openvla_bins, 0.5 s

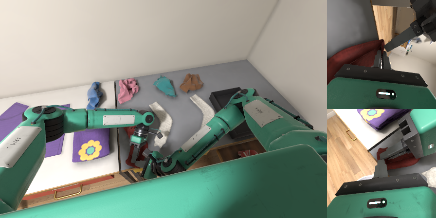R -116 254 650, -73 18 66, 31 -77 55, 0. L -140 243 673, -25 97 -4, -16 -8 -98, 4. Base. Head -12 54. Camera 1512, 0 -59 -81

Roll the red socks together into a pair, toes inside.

127 133 138 128 128 128 0 128 128 128 128 128 128 10 128 128 128 128 128
